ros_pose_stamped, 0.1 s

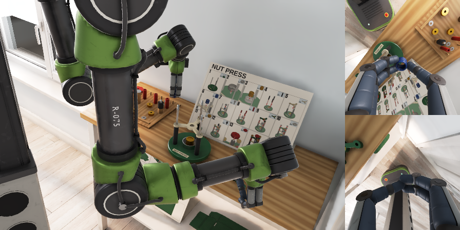R 422 -255 120, 0 0 -100, -28 -96 0, 0, tips 0 -4 128, 12 3 131, -12 5 130. L 476 212 217, 0 0 -100, 47 88 0, 15, tips 0 16 145, 12 -16 146, -12 -16 147. Base. Camera -88 -629 770, 47 70 -55, 85 -52 7
right_pose: {position: {x: 0.4220, y: -0.2550, z: 0.1195}, orientation: {x: -0.990, y: 0.143, z: -0.002, w: 0.002}}
right_gripper: {position: 0.0000}
right_thumb: {thumb_x: 0.0000, thumb_y: -0.0043, thumb_z: 0.1282}
right_index: {index_x: 0.0115, index_y: 0.0035, index_z: 0.1306}
right_middle: {middle_x: -0.0115, middle_y: 0.0053, middle_z: 0.1304}
left_pose: {position: {x: 0.4761, y: 0.2123, z: 0.2166}, orientation: {x: -0.244, y: -0.970, z: -0.002, w: 0.001}}
left_gripper: {position: 0.0153}
left_thumb: {thumb_x: 0.0000, thumb_y: 0.0165, thumb_z: 0.1448}
left_index: {index_x: 0.0115, index_y: -0.0163, index_z: 0.1462}
left_middle: {middle_x: -0.0115, middle_y: -0.0156, middle_z: 0.1465}
base: {forward: 0.0000, left: 0.0000, turn_left: 0.000}

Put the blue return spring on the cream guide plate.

right_pose: {position: {x: 0.4218, y: -0.2548, z: 0.1196}, orientation: {x: -0.990, y: 0.143, z: -0.002, w: 0.002}}
right_thumb: {thumb_x: 0.0000, thumb_y: -0.0038, thumb_z: 0.1281}
right_index: {index_x: 0.0115, index_y: 0.0036, index_z: 0.1296}
right_middle: {middle_x: -0.0115, middle_y: 0.0048, middle_z: 0.1301}
left_pose: {position: {x: 0.4938, y: 0.1500, z: 0.2395}, orientation: {x: -0.331, y: -0.944, z: -0.003, w: 0.001}}
left_gripper: {position: 0.0006}
left_thumb: {thumb_x: 0.0000, thumb_y: 0.0092, thumb_z: 0.1422}
left_index: {index_x: 0.0115, index_y: -0.0107, index_z: 0.1442}
left_middle: {middle_x: -0.0115, middle_y: -0.0088, middle_z: 0.1444}
base: {forward: 0.0000, left: -0.0001, turn_left: 0.000}
